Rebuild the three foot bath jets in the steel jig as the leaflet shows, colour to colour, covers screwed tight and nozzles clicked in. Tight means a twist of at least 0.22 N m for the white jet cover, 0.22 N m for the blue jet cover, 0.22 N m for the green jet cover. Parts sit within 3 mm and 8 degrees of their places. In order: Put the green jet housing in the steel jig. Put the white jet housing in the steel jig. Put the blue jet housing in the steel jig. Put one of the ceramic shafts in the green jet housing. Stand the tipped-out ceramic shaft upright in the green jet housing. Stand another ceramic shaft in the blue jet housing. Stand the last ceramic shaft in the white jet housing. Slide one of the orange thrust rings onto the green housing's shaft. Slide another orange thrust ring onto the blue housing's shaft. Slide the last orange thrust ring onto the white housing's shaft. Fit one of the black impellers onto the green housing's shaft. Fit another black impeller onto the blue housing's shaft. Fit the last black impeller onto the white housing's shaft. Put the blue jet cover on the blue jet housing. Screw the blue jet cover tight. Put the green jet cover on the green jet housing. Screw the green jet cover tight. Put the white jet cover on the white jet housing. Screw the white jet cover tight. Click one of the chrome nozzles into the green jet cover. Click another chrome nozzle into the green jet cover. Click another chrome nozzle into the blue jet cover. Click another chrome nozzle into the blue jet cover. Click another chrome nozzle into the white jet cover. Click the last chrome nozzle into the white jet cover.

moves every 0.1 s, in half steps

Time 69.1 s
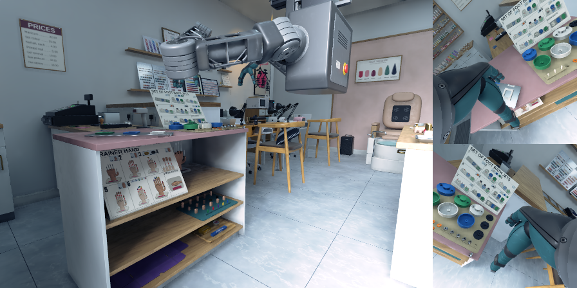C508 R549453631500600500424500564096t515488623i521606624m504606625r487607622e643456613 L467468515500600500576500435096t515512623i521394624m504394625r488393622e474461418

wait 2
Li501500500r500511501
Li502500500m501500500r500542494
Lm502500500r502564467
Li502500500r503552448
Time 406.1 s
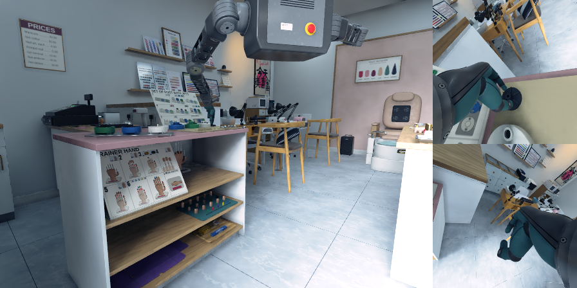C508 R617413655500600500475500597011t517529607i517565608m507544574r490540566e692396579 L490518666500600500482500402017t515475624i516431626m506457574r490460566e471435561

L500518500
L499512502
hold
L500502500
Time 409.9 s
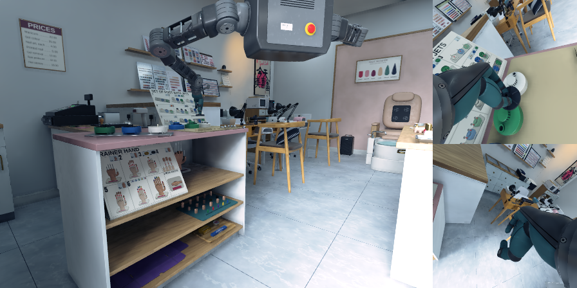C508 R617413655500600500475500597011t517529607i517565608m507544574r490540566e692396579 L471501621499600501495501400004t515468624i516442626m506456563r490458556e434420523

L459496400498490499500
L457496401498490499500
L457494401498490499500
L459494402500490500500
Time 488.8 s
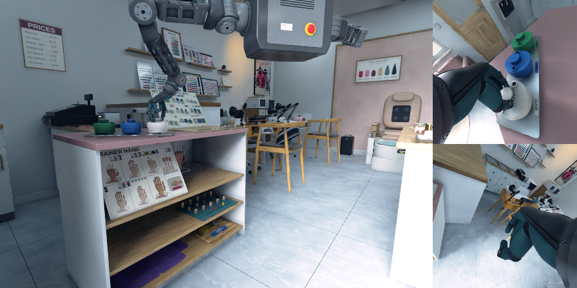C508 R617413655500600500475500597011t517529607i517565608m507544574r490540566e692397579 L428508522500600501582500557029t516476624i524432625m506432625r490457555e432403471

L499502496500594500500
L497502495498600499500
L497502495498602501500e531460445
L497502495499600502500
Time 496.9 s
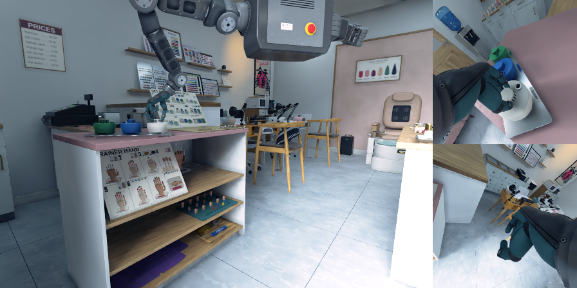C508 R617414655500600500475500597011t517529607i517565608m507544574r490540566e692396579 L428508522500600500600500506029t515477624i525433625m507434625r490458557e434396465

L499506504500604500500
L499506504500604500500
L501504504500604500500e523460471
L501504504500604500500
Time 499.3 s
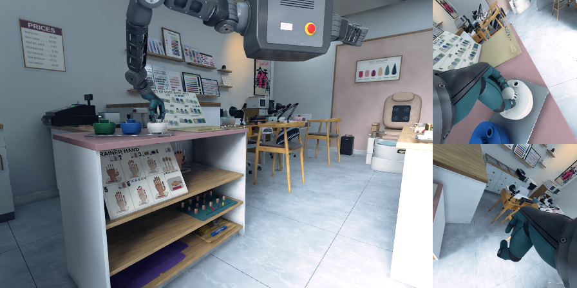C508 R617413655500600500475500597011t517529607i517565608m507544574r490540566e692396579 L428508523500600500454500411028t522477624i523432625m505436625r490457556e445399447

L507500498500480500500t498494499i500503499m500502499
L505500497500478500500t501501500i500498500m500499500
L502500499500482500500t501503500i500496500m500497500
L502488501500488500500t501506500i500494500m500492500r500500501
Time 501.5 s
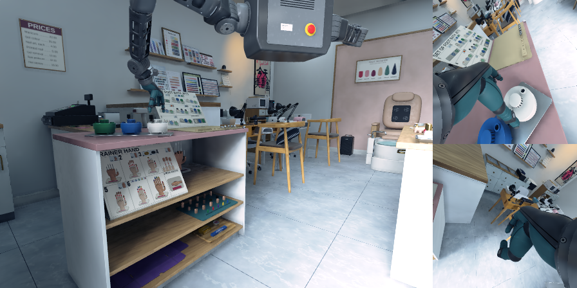C508 R617413655500600500475500597011t517529607i517565608m507544574r490540566e692396579 L428497523500600500469500405072t515512623i515395624m506456576r490460566e450391442

hold
Lm500500499e493490510
Le488476519
Le487470523
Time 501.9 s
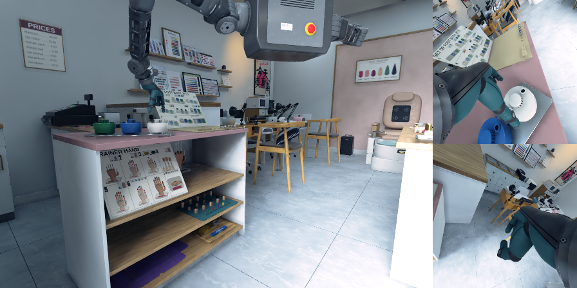C508 R617413655500600500475500597011t517529607i517565608m507544574r490540566e692396579 L428497523500600500469500405072t515513623i515396624m506456574r490460566e448388444

L500500500e486472527
Le485474529
Le488474526
L500500500e488478528
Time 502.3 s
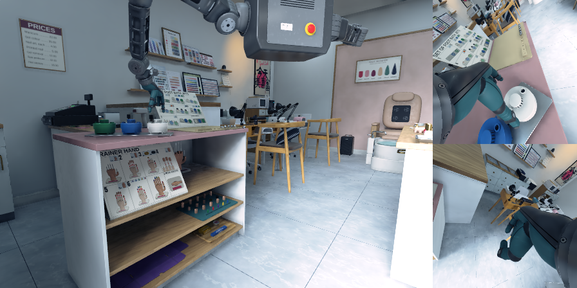C508 R617413655500600500475500597011t517529607i517565608m507544574r490540566e692396579 L428497523500600500469500405072t515513623i515396624m506456574r490460566e446382450

Le491478524
Le490480526
Le489480528
L500494500t500490501i500511501
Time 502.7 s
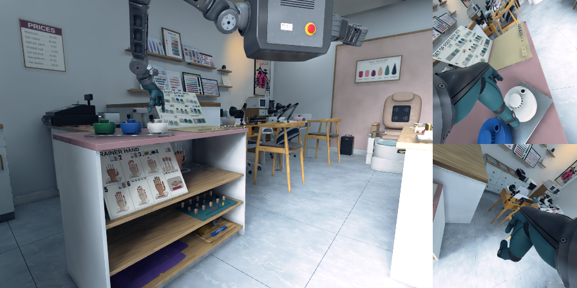C508 R617413655500600500475500597011t517529607i517565608m507544574r490540566e692396579 L428497523500600500469500405071t515512623i515396624m506456574r490460566e443377456

L500482500t500488501i500512501e503480509
L506470508500498500500t500487501i500513501
L517466528500492500500t500487500i500511500
L529470548501486498500t500487500i500512500
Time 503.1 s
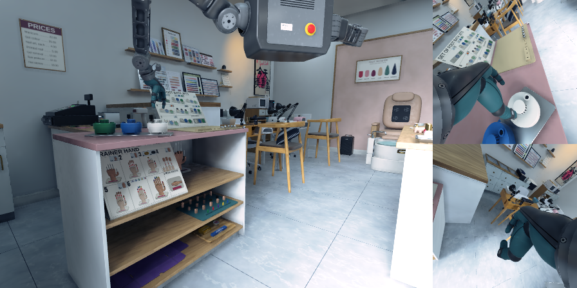C508 R617413655500600500475500597011t517529607i517565608m507544574r490540566e692396579 L431491527500600500473500404046t515495624i515413626m506456574r490460566e445372457

L542484569501482498500t500487500i500511500
L550496582500478500500t500488500i500511500
L556506590502472501500t500489500i500512500
L558510593502468501500t500491500i500506500
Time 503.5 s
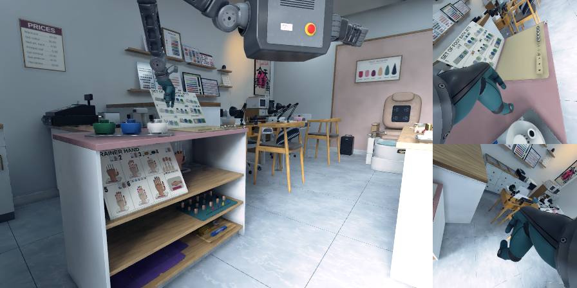C508 R617413655500600500475500597011t517529607i517565608m507544574r490540566e692396579 L442490545500600500491500400024t515481624i515427626m506456574r490460566e441371466

L558512593502466501500t500493500i500506500
L558514591502464501500t501495499i501509498m500500499r500500499
L561516587502464501500t500499500i500503500m500500501r500501500
L563516582500464500500t500493499i500508498m500500499r500500499
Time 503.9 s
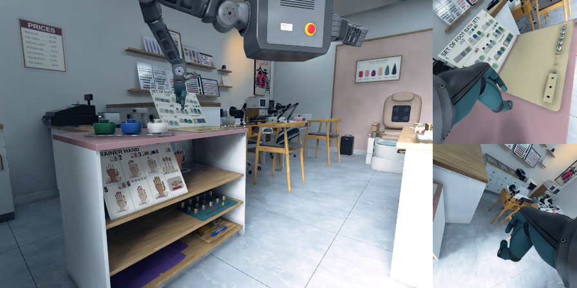C508 R617413655500600500475500597011t517529607i517565608m507544574r490540566e692396579 L455494565500600500518500402016t515476624i516433625m506457574r490460566e433381480

L564514573500464500500t501483496i502516495m500500497r500500497
L561514567502466501500t500500501i500498500m500500501r500500501
L565516561502466501500t500506501i499492502m500500502r500500501
L570516559499466502500t499510502r500500502
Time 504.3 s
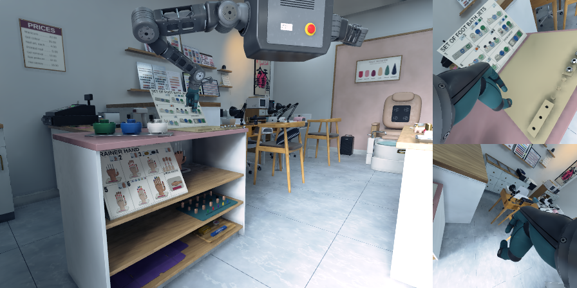C508 R617413655500600500475500597011t517529607i517565608m507544574r490540566e692396579 L469497579501600500542500409013t515473624i516434625m506457574r490460566e430416483

L577518557499468502500
L584518554500468500500e571662569
L591520550500468500500e580636582
L596520550499470502500
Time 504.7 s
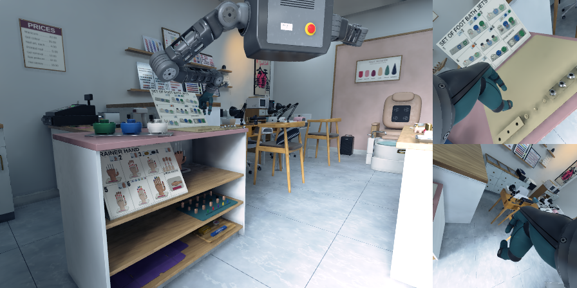C508 R617414655500600500475500597011t517529607i517565608m507544574r490540566e692396579 L488501591501600500563500422016t515475624i515432625m506457575r490460566e444452497

L592522542499474502500
L583526537500478500500
L568530531500482500500
L555532525500488500500
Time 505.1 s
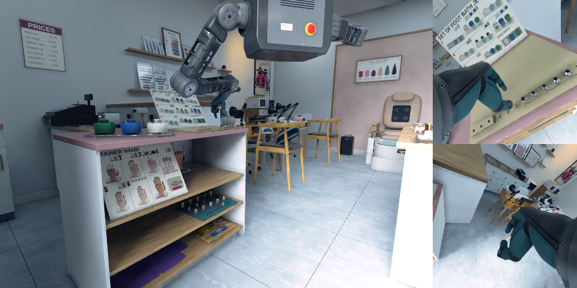C508 R617413655500600500475500597011t517529607i517565608m507544574r490540566e692396579 L505507599500600500574500433016t515475624i515432625m506457575r490460566e462468511

L538534518500494500500
L520536508
L508532502e508502502
L502524501502500501500
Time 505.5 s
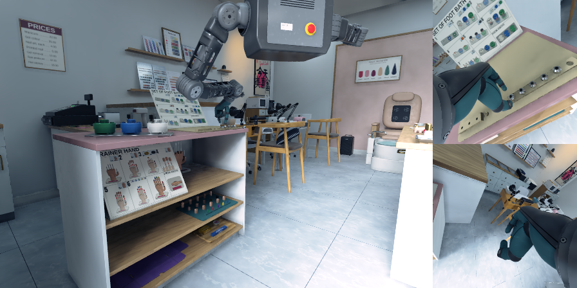C508 R617413655500600500475500597011t517529607i517565608m507544574r490540566e692396579 L509514601500600500576500435016t515475624i515432625m506457575r490460566e468471514

L500512500
hold
hold
hold
hold
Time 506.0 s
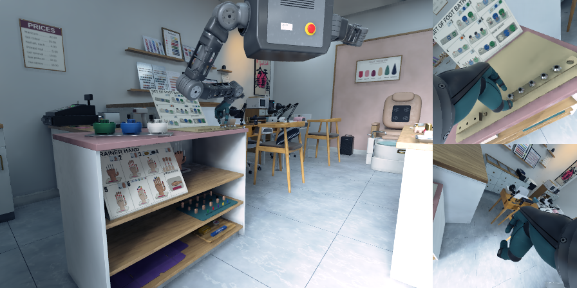C508 R617413655500600500475500597011t517529607i517565608m507544574r490540566e692396579 L509515600500600500576500435016t515475624i515432625m506457575r490460566e468471514

L494506505
L490514505
L493522504
L498528501
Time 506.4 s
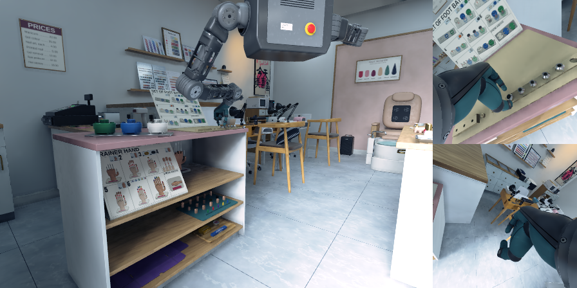C508 R617413655500600500475500597011t517529607i517565608m507544574r490540566e692396579 L507518601500600500576500435016t515475624i515432625m506457575r490460566e468471514

L500524500
L500516500
hold
hold
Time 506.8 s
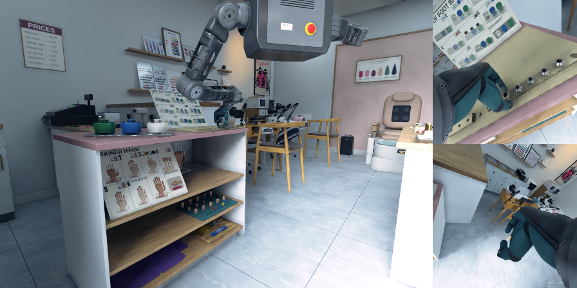C508 R617413655500600500475500597011t517529607i517565608m507544574r490540566e692396579 L507521601500600500576500435016t515475624i515432625m506457575r490460566e469472513

hold
Lt500495500i500505500
hold
Lt500495500i500505500
Lt500496500i500505500
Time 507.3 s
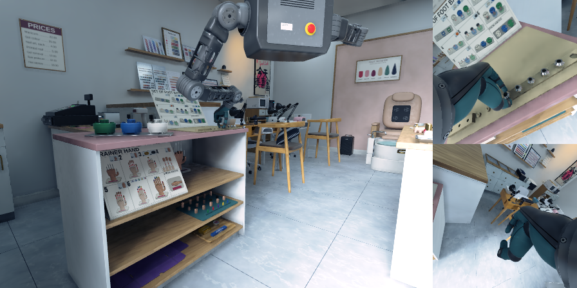C508 R617413655500600500475500597011t517529607i517565608m507544574r490540566e692396579 L507521601500600500576500435009t515470624i515437626m506457575r490460566e469472513

Lt500496500i500505500
Lt500501500i500506500
Lt500498499i500503499
Lt500493498i501507498m500500498r500500499
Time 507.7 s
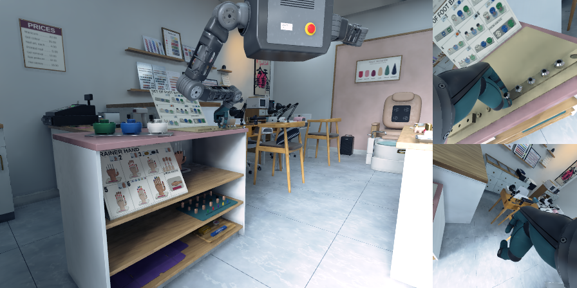C508 R617413655500600500475500597011t517529607i517565608m507544574r490540566e692396579 L507521601500600500576500435008t515471625i515440626m506457575r490460566e469472513

Lt501488497i501509497m500500497r500500497
Lt501487496i502510496
Lt501488497i502511496m500500497r500500497
Li502512496m500500497r500500497
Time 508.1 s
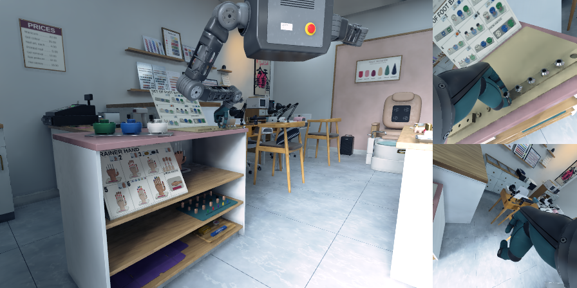C508 R617413655500600500475500597011t517529607i517565608m507544574r490540566e692396579 L507521601500600500576500435005t515468624i516440625m506456571r490460562e469472513

Lt501492499i501508498m500500497
Lt501495499i501505499m500500497r500500497
Lm500500497r500499498
L500494500m500500497
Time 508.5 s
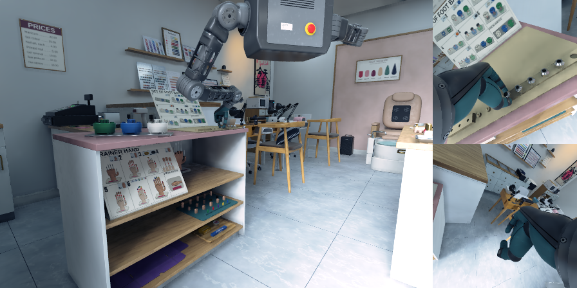C508 R617413655500600500475500597011t517529607i517565608m507544574r490540566e692396579 L507521601500600500576500435006t515469624i516440626m506456568r490460559e469472513

L500480500
L494464498
L487450494e480488504
L468448482
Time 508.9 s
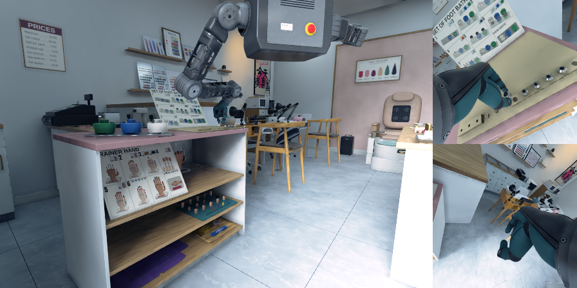C508 R617414655500600500475500597011t517529607i517565608m507544574r490540566e692396579 L506512600500600501576500434006t515469624i516440626m506456566r490459559e467470513

L441454468
L420468455498502499500i500506498m500500501
L409478450498504499500
L407484449500506500500e423430429
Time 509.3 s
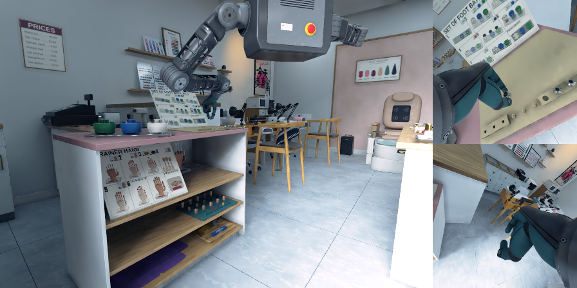C508 R617413655500600500475500597011t517529607i517565608m507544574r490540566e692396579 L488506590500600500574500433006t515469624i515440626m506456567r490459559e453462502

L405486448e425414429
L403488448499504502500e431404431
L403490448500504500500e436388437
L405490448500504500500
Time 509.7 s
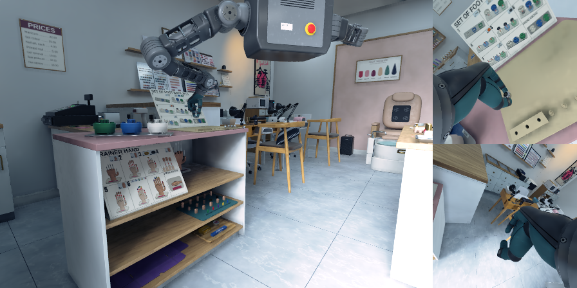C508 R617414655500600500475500597011t517529607i517565608m507544574r490540566e692396579 L467503579500600500572500431006t515469624i516440626m506456567r490459559e438441487

L403488448500506500500
L405488448500506500500
L405488448500506500500
L405488448500506500500
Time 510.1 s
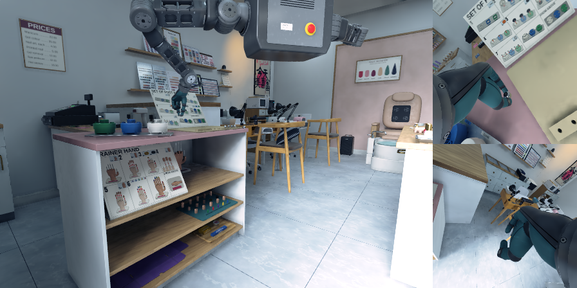C508 R617413655500600500475500597011t517529607i517565608m507544574r490540566e692396579 L446501567500600500569500427006t515469624i516440626m506456567r490459559e429405482

L405488448500506500500
L405488448500506500500
L405490446500506500500t500493498i501507498
L405490446500506500500t500492498i501508498m500500499r500499499
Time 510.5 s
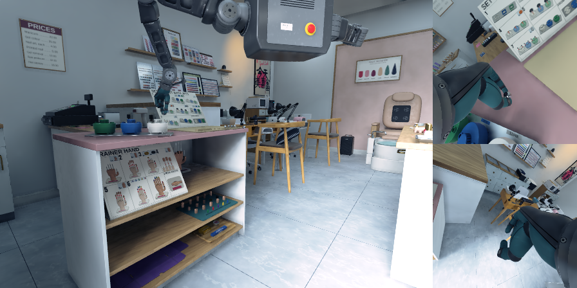C508 R617413655500600500475500597011t517529607i517565608m507544574r490540566e692396579 L425499556500600500565500424006t515469624i516440626m506456567r490459559e432380484

L405490446500506500500t501491497i502509497m500499498
L405490446499506502500t501490497i502510497m500500497r500499498
L405490446499506502500t501489497i502511496m500499497
L405490448500504500500t501488497i501511496r500499498
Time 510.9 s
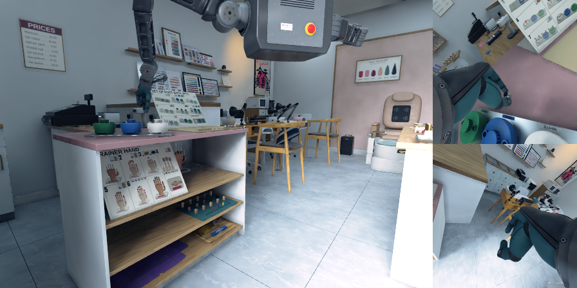C508 R617413655500600500475500597011t517529607i517565608m507544574r490540566e692396579 L404497544500600500562500421006t515469624i516440625m507455564r490458557e435374479

L405490448500504500500
L405490446500504500500
L405490446499504502500
L405490446499504502500
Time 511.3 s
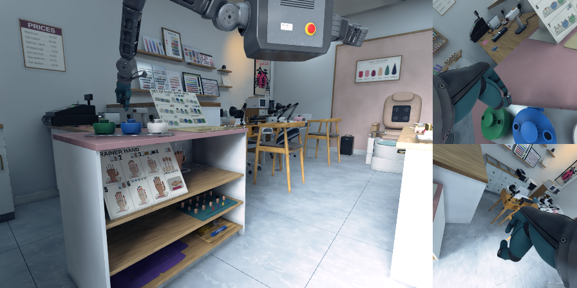C508 R617413655500600500475500597011t517529607i517565608m507544574r490540566e692396579 L384495533500600500559500420006t515468624i516440625m507455563r490457556e436378471

L407490447500504500500
L411494450500504500500
L418500454
L429506460499502502500
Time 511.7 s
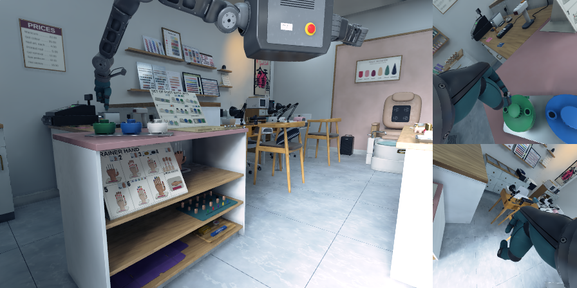C508 R617413655500600500475500597011t517529607i517565608m507544574r490540566e692396579 L365494522500600500557500418006t515468624i516440625m507455563r490457556e435386467

L439514467
L455522476
L473530486
L487532494
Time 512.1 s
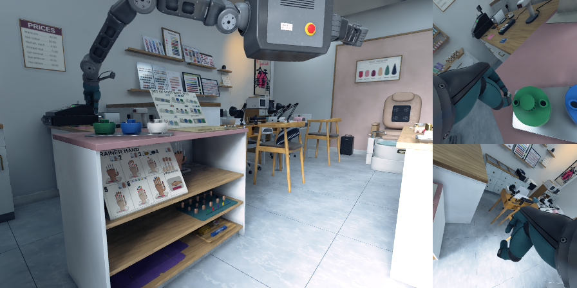C508 R617413655500600500475500597011t517529607i517565608m507544574r490540566e692396579 L356499518500600500557500418006t515468624i516440625m507455563r490457556e433395470

L496526499t501490497i501509497
L499514498t501494498i501506498
L500506500t501495499i501505499m500501501r500501501
L500502500500502500500m500501502r500501502
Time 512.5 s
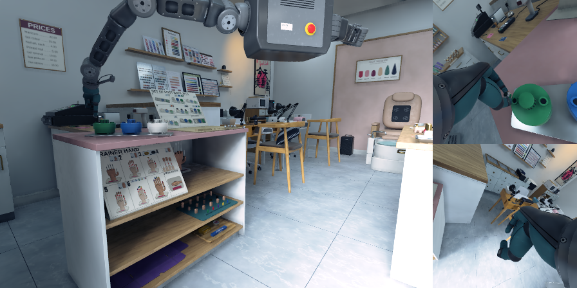C508 R617413655500600500475500597011t517529607i517565608m507544574r490540566e692396579 L356502518500600500557500418006t515469624i516440626m507455564r490457556e432398471

Lm500501503r500501503
hold
hold
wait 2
L501500498
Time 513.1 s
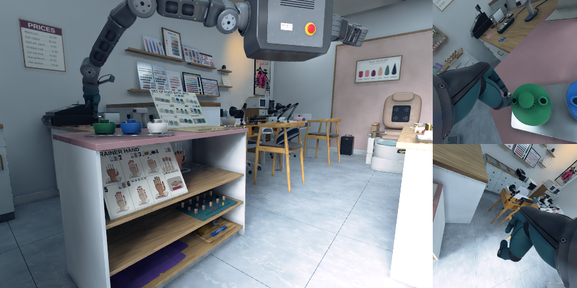C508 R617413655500600500475500597011t517529607i517565608m507544574r490540566e692396579 L356502518500600500556500417006t515469624i516439626m507456566r490458559e432398471

hold
hold
hold
L503506497
L506512495501500502500
